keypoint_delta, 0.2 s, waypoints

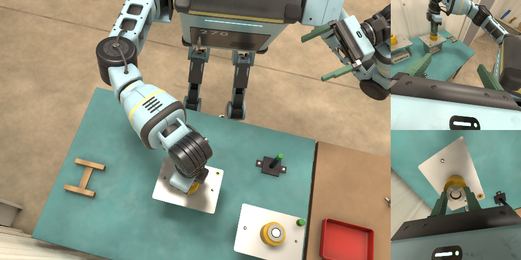R 14 838 215, 1 100 -1, 49 0 87, 41. L 336 670 495, -89 35 -29, -34 -8 94, 110. Base. Camera 1036, 3 92 39, 100 -4 0

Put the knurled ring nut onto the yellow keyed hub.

R499499501505500508495500492 L499500500 B500500500
